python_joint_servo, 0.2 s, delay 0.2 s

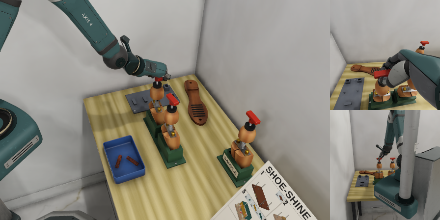R joints 30 27 126 -23 51, 558 -242 1055, 55 23 -80, 37 -93 0, 17, tips 11 32 123, 22 61 125, 4 67 127. Torso joints 743. Base. Camera -187 -633 1687, 65 31 -69, 46 -89 4
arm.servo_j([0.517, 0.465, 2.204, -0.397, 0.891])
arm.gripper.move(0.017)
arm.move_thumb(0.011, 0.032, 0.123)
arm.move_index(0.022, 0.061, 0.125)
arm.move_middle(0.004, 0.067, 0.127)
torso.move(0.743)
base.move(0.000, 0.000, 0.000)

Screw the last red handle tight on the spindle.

arm.servo_j([0.523, 0.467, 2.204, -0.399, 0.891])
arm.gripper.move(0.021)
arm.move_thumb(0.011, 0.029, 0.123)
arm.move_index(0.022, 0.065, 0.125)
arm.move_middle(0.003, 0.070, 0.127)
